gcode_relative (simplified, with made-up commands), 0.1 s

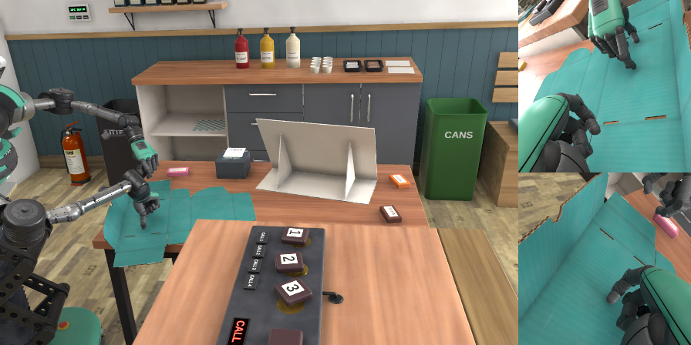R 505 -46 11, 1 0 -100, 4 100 0, 42, tips 15 9 118, 15 87 119, 6 44 74, -10 40 66, -22 39 60. L 500 180 66, 3 -8 -100, -48 87 -8, 29, tips 16 -17 107, 16 -77 107, 6 -44 74, -10 -40 66, -22 -39 59. Base. Camera 719 -1450 814, 11 90 -43, 99 -15 -5

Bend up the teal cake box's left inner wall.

T1 G91 G1 X0.0 Y0.0 Z0.0 A0.0 B0.0 C0.0 S42.3
T2 G91 G1 X1.0 Y9.3 Z-2.7 A-0.3 B-0.1 C-3.7 S28.7
